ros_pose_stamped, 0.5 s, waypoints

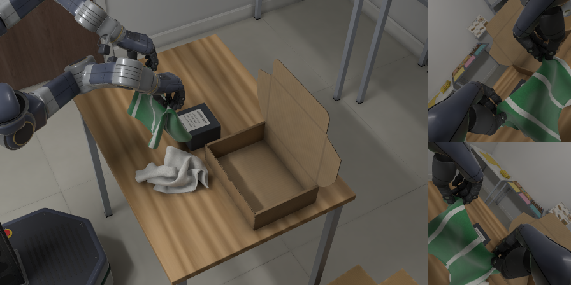R 502 -240 273, 8 0 -100, 94 33 8, 0, tips 18 39 124, 20 54 127, 3 48 125, -12 47 122, -28 49 109. L 503 -78 271, 9 1 -100, -93 36 -8, 1, tips 17 -45 122, 21 -66 124, 3 -55 128, -13 -55 122, -27 -57 109. Base. Camera 77 -1299 1380, 32 58 -75, 88 -47 0
right_pose: {position: {x: 0.5020, y: -0.2404, z: 0.2734}, orientation: {x: 0.580, y: 0.814, z: 0.026, w: 0.033}}
right_gripper: {position: 0.0000}
right_thumb: {thumb_x: 0.0178, thumb_y: 0.0387, thumb_z: 0.1243}
right_index: {index_x: 0.0203, index_y: 0.0538, index_z: 0.1266}
right_middle: {middle_x: 0.0029, middle_y: 0.0484, middle_z: 0.1246}
right_ring: {ring_x: -0.0124, ring_y: 0.0472, ring_z: 0.1218}
right_little: {little_x: -0.0280, little_y: 0.0494, little_z: 0.1093}
left_pose: {position: {x: 0.5031, y: -0.0776, z: 0.2713}, orientation: {x: -0.565, y: 0.824, z: -0.021, w: 0.038}}
left_gripper: {position: 0.0006}
left_thumb: {thumb_x: 0.0166, thumb_y: -0.0448, thumb_z: 0.1224}
left_index: {index_x: 0.0208, index_y: -0.0656, index_z: 0.1238}
left_middle: {middle_x: 0.0032, middle_y: -0.0552, middle_z: 0.1280}
left_ring: {ring_x: -0.0125, ring_y: -0.0547, ring_z: 0.1219}
left_little: {little_x: -0.0274, little_y: -0.0566, little_z: 0.1093}
base: {forward: 0.0000, left: 0.0000, turn_left: 0.000}

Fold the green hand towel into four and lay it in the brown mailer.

right_pose: {position: {x: 0.5027, y: -0.2456, z: 0.2770}, orientation: {x: 0.574, y: 0.818, z: 0.023, w: 0.037}}
right_gripper: {position: 0.0005}
right_thumb: {thumb_x: 0.0182, thumb_y: 0.0636, thumb_z: 0.1131}
right_index: {index_x: 0.0194, index_y: 0.0349, index_z: 0.1189}
right_middle: {middle_x: 0.0046, middle_y: 0.0417, middle_z: 0.1213}
right_ring: {ring_x: -0.0125, ring_y: 0.0477, ring_z: 0.1217}
right_little: {little_x: -0.0279, little_y: 0.0499, little_z: 0.1093}
left_pose: {position: {x: 0.5017, y: -0.0813, z: 0.2739}, orientation: {x: -0.572, y: 0.819, z: -0.023, w: 0.039}}
left_gripper: {position: 0.0000}
left_thumb: {thumb_x: 0.0179, thumb_y: -0.0634, thumb_z: 0.1129}
left_index: {index_x: 0.0202, index_y: -0.0595, index_z: 0.1221}
left_middle: {middle_x: 0.0046, middle_y: -0.0423, middle_z: 0.1217}
base: {forward: 0.0001, left: -0.0001, turn_left: 0.000}
